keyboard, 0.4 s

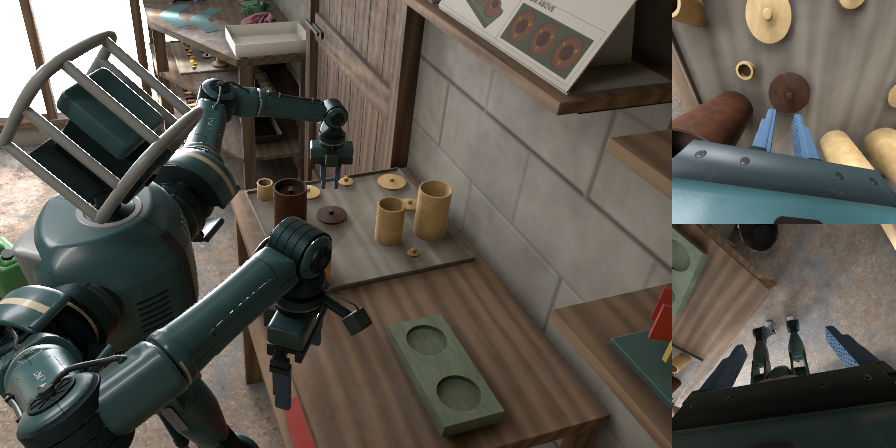R -24 667 588, 0 100 0, -30 0 -95, 110. L 19 902 1445, -1 100 0, 100 1 5, 24. Base. Camera 1024, 2 58 81, 100 -4 0

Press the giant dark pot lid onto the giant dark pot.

L> d7 f54 w5
